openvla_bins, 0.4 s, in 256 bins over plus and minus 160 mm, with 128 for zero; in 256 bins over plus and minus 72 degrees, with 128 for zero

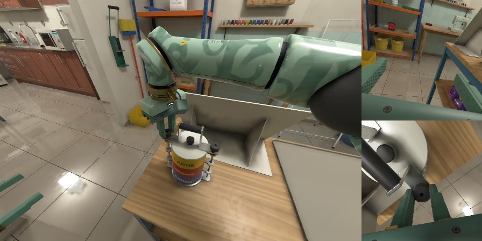R -42 32 372, 0 78 62, -73 43 -54, 25. L -451 195 350, 44 -50 75, 90 29 -34, 110. Base. Head 18 38. Camera 446, 0 -78 -62

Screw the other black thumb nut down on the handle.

128 128 128 128 127 128 85 128 128 128 128 128 128 255 128 128 128 128 128
